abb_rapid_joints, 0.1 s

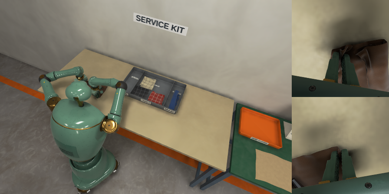R joints 133 -4 -106 94 139 -86 33, 443 84 13, 0 -1 -100, -99 11 -1, 8. L joints 108 61 -80 118 135 -122 -14, 494 277 17, 1 1 -100, 92 -38 0, 8. Torso joints 147. Base. Camera -350 -621 1287, 60 17 -78, 36 -93 7
T_ROB_R: MoveAbsJ [132.9,-4.3,-106.3,94.4,138.6,-86.0,32.8], vmax, fine, tool0;
T_ROB_R: g_MoveTo 8.0;
T_ROB_L: MoveAbsJ [107.7,60.6,-80.4,117.7,134.7,-121.5,-13.6], vmax, fine, tool0;
T_ROB_L: g_MoveTo 8.4;
Set_torso [147.4];
Set_base [0.0,0.0,0.0];

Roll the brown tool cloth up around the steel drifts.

T_ROB_R: MoveAbsJ [132.9,-4.2,-106.4,94.9,138.4,-85.7,33.1], vmax, fine, tool0;
T_ROB_R: g_MoveTo 5.0;
T_ROB_L: MoveAbsJ [107.8,60.5,-80.4,117.3,135.0,-121.6,-13.8], vmax, fine, tool0;
T_ROB_L: g_MoveTo 5.4;
Set_base [0.1,0.0,0.0];
